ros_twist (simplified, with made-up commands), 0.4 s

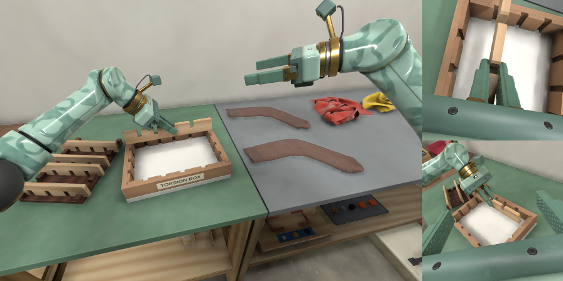R 614 -128 850, 40 87 -29, 91 -42 -2, 110. L 682 97 654, 16 -63 -76, -97 -24 0, 10. Base. Head -3 38. Camera 199 -4 980, 79 -4 -62, -5 -100 0

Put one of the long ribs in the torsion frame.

right_twist: {linear: {x: 0.000, y: 0.000, z: 0.000}, angular: {x: 0.00, y: 0.00, z: 0.00}}
right_gripper: {position: 0.110}
left_twist: {linear: {x: 0.011, y: 0.003, z: -0.009}, angular: {x: 0.00, y: 0.00, z: 0.00}}
left_gripper: {position: 0.000}
cmd_vel: {linear: {x: 0.000, y: 0.000}, angular: {z: 0.000}}
head: {pan: 0.00, tilt: 0.00}
